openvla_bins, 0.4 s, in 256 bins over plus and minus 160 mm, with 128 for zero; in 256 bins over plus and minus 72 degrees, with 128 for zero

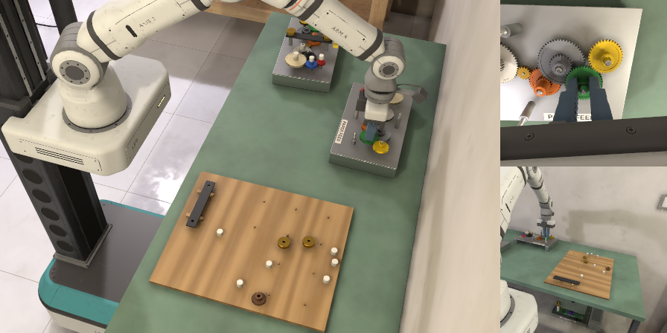R 286 -81 1341, 0 65 76, -22 75 -63, 12. Base. Camera 1893, 0 -65 -76

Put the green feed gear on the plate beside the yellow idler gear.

128 129 129 128 128 128 64 128 128 128
